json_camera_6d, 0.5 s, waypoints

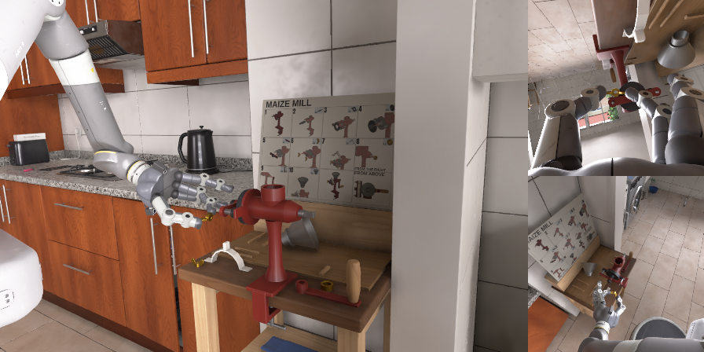R -148 91 877, 83 51 -22, 46 -43 78, 32, tips 0 -29 175, 30 94 177, 0 26 177, -30 94 176. Base. Camera 389, -4 -98 -18
{"arm": {"position": [-0.148, 0.091, 0.877], "rotation": [-0.300, 0.748, 0.592, 0.463, -0.428, 0.776], "gripper": 0.032, "thumb": [0.000, -0.029, 0.175], "index": [0.030, 0.094, 0.177], "middle": [0.000, 0.026, 0.177], "ring": [-0.030, 0.094, 0.176]}, "base": [0.000, 0.000, 0.000]}

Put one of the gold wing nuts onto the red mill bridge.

{"arm": {"position": [-0.141, 0.079, 0.864], "rotation": [-0.064, 0.602, 0.796, 0.394, -0.718, 0.574], "gripper": 0.017, "thumb": [0.000, -0.008, 0.168], "index": [0.030, 0.094, 0.177], "middle": [0.000, -0.004, 0.164], "ring": [-0.030, 0.095, 0.176]}, "base": [0.000, 0.000, 0.000]}
